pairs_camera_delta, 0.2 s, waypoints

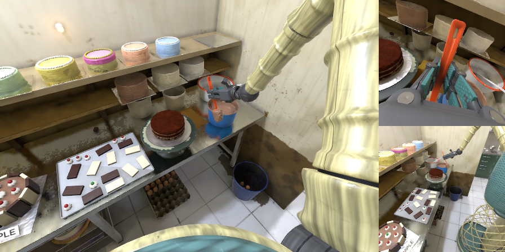R 127 -184 917, -61 -14 78, 73 -48 48, 18. Base. Camera 1642, 0 -73 -69

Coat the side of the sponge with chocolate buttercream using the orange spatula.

position x=-16 y=+15 z=-8 rotation rx=-2.0 ry=-4.8 rz=-7.3 grip=-17
